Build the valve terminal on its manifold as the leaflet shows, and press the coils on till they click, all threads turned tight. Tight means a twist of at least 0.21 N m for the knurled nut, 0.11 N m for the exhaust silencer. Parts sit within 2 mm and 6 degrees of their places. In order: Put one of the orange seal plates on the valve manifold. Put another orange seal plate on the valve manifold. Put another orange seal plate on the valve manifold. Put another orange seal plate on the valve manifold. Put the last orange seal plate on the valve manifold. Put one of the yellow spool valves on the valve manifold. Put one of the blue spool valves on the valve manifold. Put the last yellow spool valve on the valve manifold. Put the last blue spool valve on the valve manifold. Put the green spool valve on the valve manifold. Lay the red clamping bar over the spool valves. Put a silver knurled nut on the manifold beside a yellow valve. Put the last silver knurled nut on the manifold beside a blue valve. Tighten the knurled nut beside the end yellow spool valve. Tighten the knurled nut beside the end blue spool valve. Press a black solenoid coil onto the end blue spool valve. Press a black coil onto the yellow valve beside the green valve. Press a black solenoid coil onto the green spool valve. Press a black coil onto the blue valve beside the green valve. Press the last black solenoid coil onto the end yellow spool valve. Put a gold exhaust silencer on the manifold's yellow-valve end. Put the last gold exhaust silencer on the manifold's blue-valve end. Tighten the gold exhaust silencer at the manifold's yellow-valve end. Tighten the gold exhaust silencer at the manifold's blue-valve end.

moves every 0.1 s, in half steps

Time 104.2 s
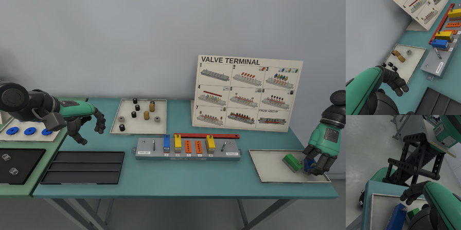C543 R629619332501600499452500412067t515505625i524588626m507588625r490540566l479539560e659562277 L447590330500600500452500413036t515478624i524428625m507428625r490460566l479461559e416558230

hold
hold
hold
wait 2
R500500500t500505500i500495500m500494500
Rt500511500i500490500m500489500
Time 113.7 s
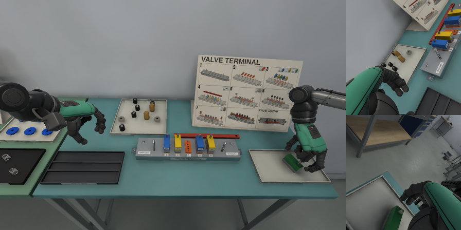C543 R616615334500600499535499406068t515505625i524588625m506588625r490540566l479539559e648546290 L447590330500600500452500413036t515478624i524428625m507428625r490460566l479461559e416558230

R500532500
R500522500
R500512500
hold
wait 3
Rt500502500i500498500m500497500
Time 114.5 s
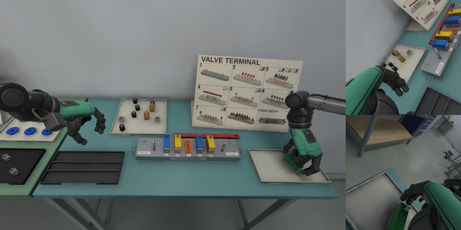C543 R616620334501600500535500406068t515505625i524588625m506588625r490540566l479539559e647547291 L447590330500600500452500413036t515478624i524428625m506428625r490460566l479461559e416558230

Rt500508500i500492500m500492500
Rt500511500i500489500m500489500
Rt500503500i500499500m500499500
Rt501509499i500496499m500495499r500500498l500500499
Rt501517498i499493499m500493498r500500497l500500497
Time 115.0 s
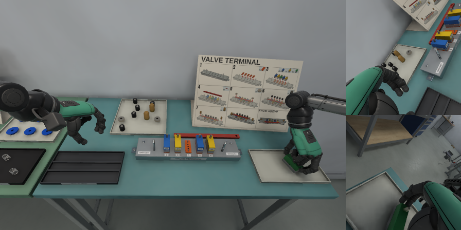C543 R616620334501600500535500406053t515513624i524581625m507581625r490540565l479539559e647547291 L447590330500600500452500413036t515478624i524428625m506428625r490460566l479461559e416558230

Rt501522497i499489499m500489498l501500497
Rt501520497r500500497
R500496498t501522496i499488499m499488498r500500497l501501498
R500476498l500500498
R496454501500506500500r500500497l500500498
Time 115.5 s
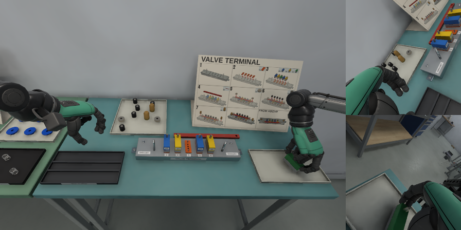C543 R616617334501600500534500406051t515514624i523580625m506580625r490540561l479540555e648547291 L447590330500600500452500413036t515478624i524428625m507428625r490460566l479461559e416558230

R475440504500530500500r500500497l500500498
R452436506500558500500e491480505
R432444509500578500500r500501498l500501498e488486508
R419456511500586500500e491490507
R411464511500590502500e495494503
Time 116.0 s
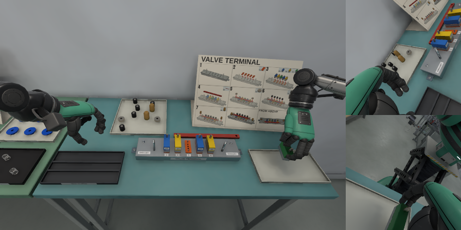C543 R603605335501600501484501401050t515514624i523580625m506580625r490540558l479541552e646543292 L447590330500600500452500413036t515478624i524428625m507428625r490460566l479461559e416558230

R409466513500590502500r499501499l500501499e500490498
R409470511500590502500e508488491
R409474511500590502500
R407474511500590502500r500501499
R407476511500590502500e513484486
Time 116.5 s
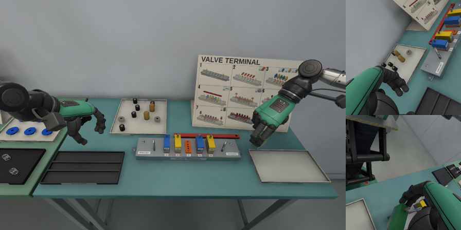C543 R577597339501600499414501449050t515514624i523580625m506580625r490542557l478542551e647540290 L447590330500600500452500413036t515478624i524428625m507428625r490460566l479461559e416558230

R405480510502592500500e508472487
R405482512502592500500e497464491
R403486512502590502500e487452496
R405490512502590502500e467436503
R409492511502584502500e442412504
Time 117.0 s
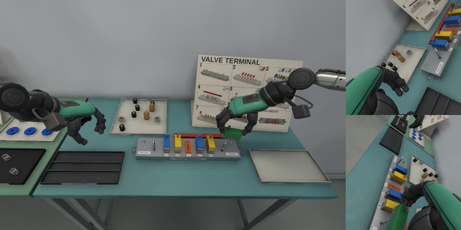C543 R552593342501600499404501527050t515514624i523580625m506580625r490542556l478542551e644529289 L447590330500600500452500413036t515478624i524428625m506428625r490460566l479461559e416558230

R414494508502578500500e409384501
R418502506502576500500e370368490
R419506509504574501500e328366473
R423512509504572501500t500522496r500501499e299386456
R432520509502570498500e305428453
